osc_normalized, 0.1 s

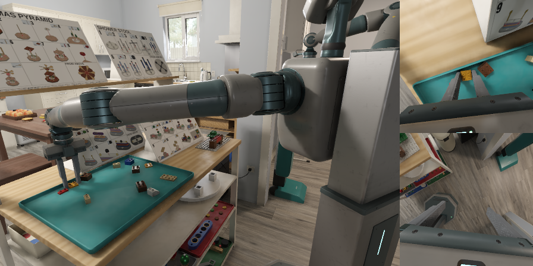R 460 -387 305, 0 0 -100, 0 -100 0, 128. L 487 796 21, 0 0 -100, 38 -92 0, 35. Base. Camera -431 671 458, 87 -40 -30, -42 -91 -1

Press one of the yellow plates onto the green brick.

[0.000, 0.000, 0.000, 0.000, 0.000, 0.000, -1.00, 0.003, 0.000, -0.004, 0.000, 0.000, 0.000, 0.55, 0.000, 0.000, 0.000]
